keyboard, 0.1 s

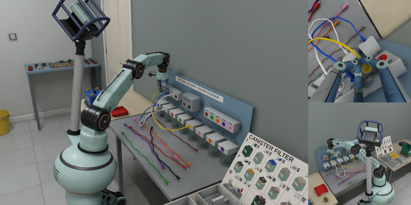R 56 634 1850, -3 99 11, 65 -7 76, 0, tips 0 -5 147, 9 4 145, -6 -1 142. Base. Camera 871, 0 37 93, 100 0 0

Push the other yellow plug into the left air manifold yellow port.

> a5 s2 z56 thumb 0 1 -1
